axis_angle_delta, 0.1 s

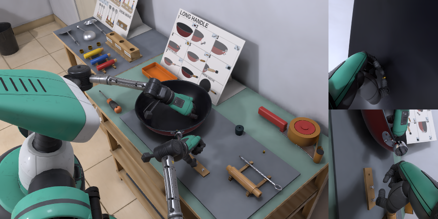R 552 -1 51, 45 -16 -88, 44 89 6, 8, tips 18 31 106, 18 63 108, 6 43 74, -10 40 66, -22 39 59. L 617 248 15, 42 32 -85, -63 78 -2, 3, tips 17 -33 107, 18 -58 108, 7 -43 65, -10 -42 58, -22 -40 52. Base. Camera 298 -659 952, 17 71 -68, 95 -30 -8

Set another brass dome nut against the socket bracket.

right position: 0.1 0.0 0.0; thumb: 0.0 0.0 0.0; index: 0.0 0.0 0.0; middle: 0.0 0.0 0.0; ring: 0.0 0.0 0.0; little: 0.0 0.0 0.0
left position: 0.1 0.3 -0.2; rotation: -0.48 0.88 0.00 3.0; gripper: 0.4; thumb: 0.0 0.1 0.0; index: 0.0 -0.1 0.1; middle: 0.0 0.0 0.0; ring: 0.0 0.0 0.0; little: 0.0 0.0 0.0
base: 0.0 0.0 0.0
